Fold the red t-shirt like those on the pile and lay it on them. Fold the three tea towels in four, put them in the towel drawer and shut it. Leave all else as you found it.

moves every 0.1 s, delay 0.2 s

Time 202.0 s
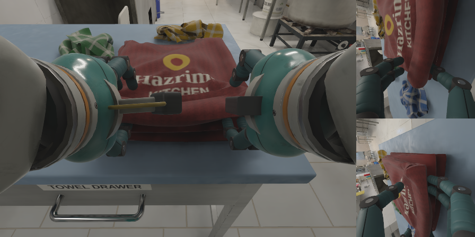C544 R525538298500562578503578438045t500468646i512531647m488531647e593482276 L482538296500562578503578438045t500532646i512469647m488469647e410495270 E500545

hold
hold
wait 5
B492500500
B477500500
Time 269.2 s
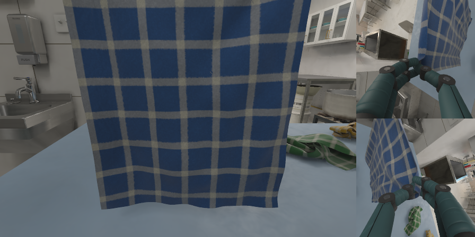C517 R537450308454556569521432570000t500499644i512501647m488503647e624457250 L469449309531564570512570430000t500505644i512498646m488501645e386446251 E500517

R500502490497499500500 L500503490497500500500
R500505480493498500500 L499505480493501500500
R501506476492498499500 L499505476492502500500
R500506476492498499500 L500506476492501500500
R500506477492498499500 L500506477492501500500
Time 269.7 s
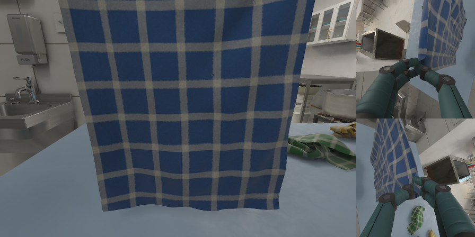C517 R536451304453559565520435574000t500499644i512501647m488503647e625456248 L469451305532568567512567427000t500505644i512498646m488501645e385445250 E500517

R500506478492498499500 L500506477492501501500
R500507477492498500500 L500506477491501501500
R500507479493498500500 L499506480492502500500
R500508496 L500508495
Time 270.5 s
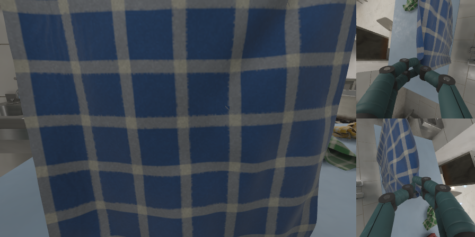C517 R536457291451570551515449585000t500499644i512502647m488503647e627456246 L468457291533579552509553415000t500505644i512498646m488500645e384445249 E500517

R500510520502501500500 L500510520503500500500
R500511521503501500500 L500512521503499500500
R500513522503501500500 L501513522503499500500
R501513522503501500500 L500513522503499500500e500507503
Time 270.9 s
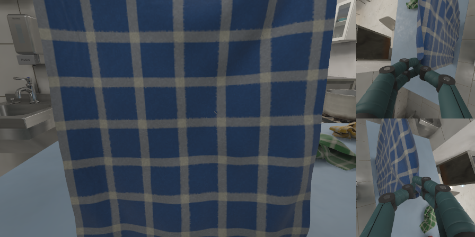C517 R536462300451569554516447583000t500499644i512502647m488503647e626460248 L468462301533577555509555417000t500505644i512498646m488500645e384449251 E500517

R500512522503501500500 L500512522504500499500e500507502
R500512521503501500500 L500512522504500499500
R500513522504501500500 L500514522503499500500
R500513523504501500500 L500513522503499500500
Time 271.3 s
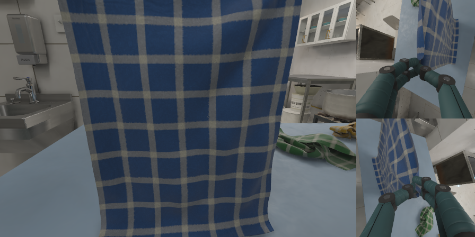C517 R537467310452566557517443580000t500499644i512501647m488503647e625464250 L469467311532574559510559420000t500505644i512498646m488500645e385452253 E500517

R500513522503501501500 L500513522503499500500
R500515521503501500500 L500515522503499500500
R500518520 L501518521503500499500
R500518520502500500500 L500519520503500499500
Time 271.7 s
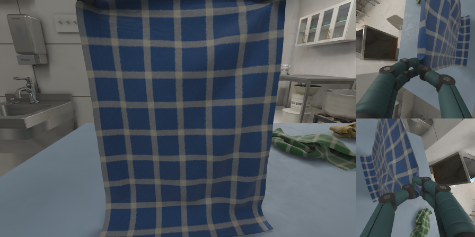C517 R537473320452563561519439577000t500499644i512501647m488503647e624469253 L469473321532572562511562423000t500505644i512498646m488500645e386457256 E500517

R500519520502500501500 L500519520
R501518520503501501500 L500518520502499500500
R500519520 L500519520503499500500
R500519520502501500500 L500520520503500500500
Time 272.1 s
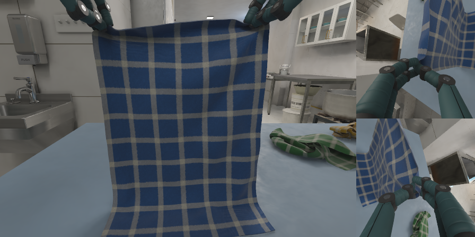C517 R537481330452561563519437575000t500499644i512501647m488503647e622475255 L469481330532569565511565425000t500505644i512498646m488500645e387463258 E500517

R500519520502501500500e496509504 L500519520503500500500
R500518520502501500500 L500518520e505509505
R500518521503501500500 L500518520502499500500e505509505
R500518520 L501517520503499500500e506511505
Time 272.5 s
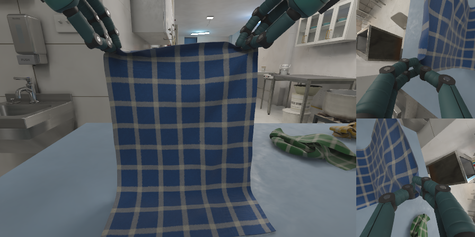C517 R537490340453559566520434573000t500499644i512501647m488503647e619481257 L469490340532567568512568428000t500505644i512498646m488500645e390469261 E500517

R500520520502500500500 L500521520e506513506
R500517519 L500518519502500499500e506511505
R501518517 L500518517
R500515517 L500515516
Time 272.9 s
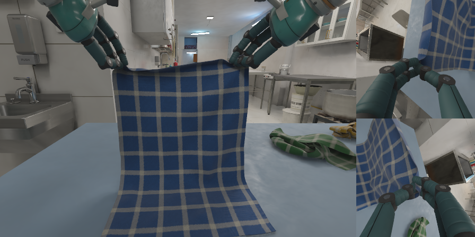C517 R537497348453556568520432570000t500499644i512501647m488503647e617485259 L469497348531565570512570430000t500505644i512498646m488500645e392473263 E500517

R500517517 L500517516
R500517517 L500517517
R500517516 L500517517
R500517516 L500517517
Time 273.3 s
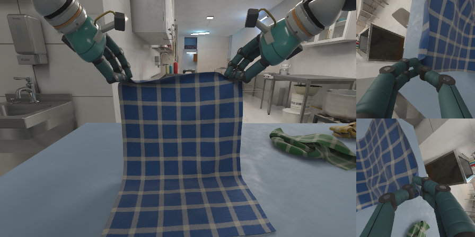C517 R537505356453556568520432570000t500499644i512501647m488503647e613489261 L469505356532564570513570430000t500505644i512498646m488500645e395477266 E500517

R500517517 L500517517
R500517517 L500517516
R500516517 L500516516
R500516517 L500516517
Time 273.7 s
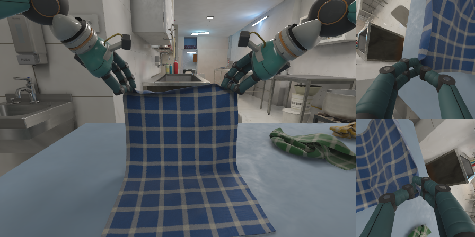C517 R537513363453556568520432570000t500499644i512501647m488503647e608492264 L469512364532564570513570430000t500505644i512498646m488500645e400481268 E500517

R500515515 L501516516
R500510509 L500510509
hold
hold
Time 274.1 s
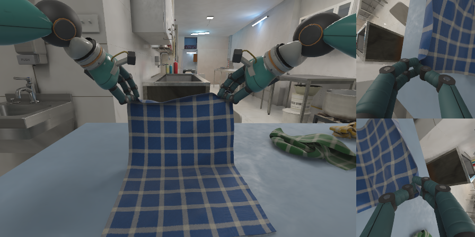C517 R537520370453556568520432570000t500499644i512501647m488503647e603495267 L469520371532564570513570430000t500505644i512498646m488500645e405485271 E500517

hold
hold
hold
R501500500 L501501500
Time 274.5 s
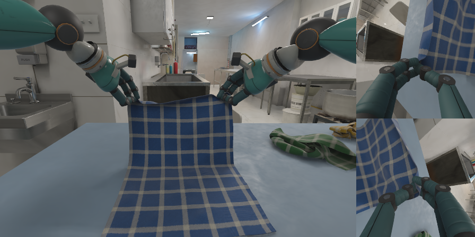C517 R537521371453556568521432570000t500499644i512501647m488503647e602496267 L469520372532564570513571430000t500505644i512498646m488500645e406486271 E500517

R501501499 L501501499
hold
hold
hold
